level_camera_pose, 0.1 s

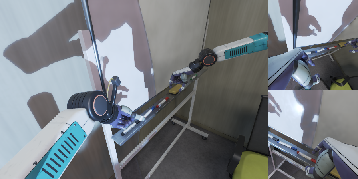R 213 342 637, -25 95 -18, -73 -6 68, 23, tips 15 17 122, 15 77 123, 6 35 83, -9 31 77, -19 32 70. L -6 310 358, 82 54 16, 47 -50 -73, 12, tips 15 -26 122, 15 -70 123, 6 -36 87, -8 -31 78, -18 -32 70. Camera 1419, -3 47 88, 100 7 0
R553586409475595482427494568023t500500500i500500500m500500500r500500500l500500500 L499578339582554516547450427012t500500500i500500500m500500500r500500500l500500500

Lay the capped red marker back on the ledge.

R555582404475595481427495568024m500501503r500500501 L499577339582554516547450427013l501500500
